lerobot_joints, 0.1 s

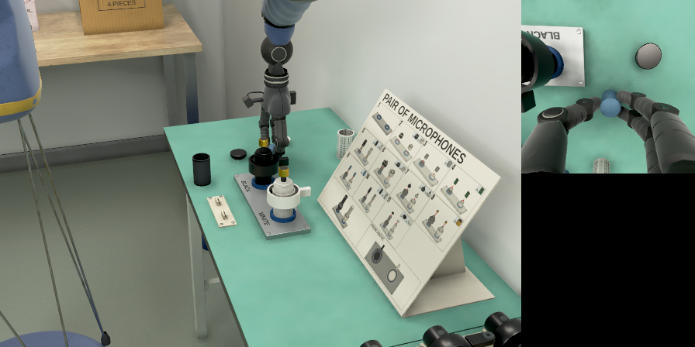R joints 89 25 -114 101 -66 -5 82, 712 -69 844, 0 0 -100, 12 99 0, 24, tips 0 -23 177, 15 24 178, -15 24 179. Torso joints 795. Base. Camera 138 -1417 1576, 32 82 -48, 93 -37 0
{"j1.pos": 89.4, "j2.pos": 24.9, "j3.pos": -114.1, "j4.pos": 100.9, "j5.pos": -66.1, "j6.pos": -5.0, "j7.pos": 82.0, "grip.pos": 16, "thumb_x.pos": 0.0, "thumb_y.pos": -22.8, "thumb_z.pos": 177.4, "index_x.pos": 15.2, "index_y.pos": 23.9, "index_z.pos": 178.5, "middle_x.pos": -15.2, "middle_y.pos": 24.0, "middle_z.pos": 178.6, "t1.pos": 795.3, "forward.pos": 0.0, "left.pos": 0.0, "turn_left.pos": 0.0}

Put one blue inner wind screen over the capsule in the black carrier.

{"j1.pos": 89.4, "j2.pos": 24.9, "j3.pos": -114.1, "j4.pos": 100.9, "j5.pos": -66.1, "j6.pos": -5.0, "j7.pos": 82.0, "grip.pos": 6, "thumb_x.pos": 0.0, "thumb_y.pos": -16.8, "thumb_z.pos": 175.4, "index_x.pos": 15.2, "index_y.pos": 18.9, "index_z.pos": 177.5, "middle_x.pos": -15.2, "middle_y.pos": 19.0, "middle_z.pos": 177.6, "t1.pos": 795.3, "forward.pos": 0.0, "left.pos": 0.0, "turn_left.pos": 0.0}
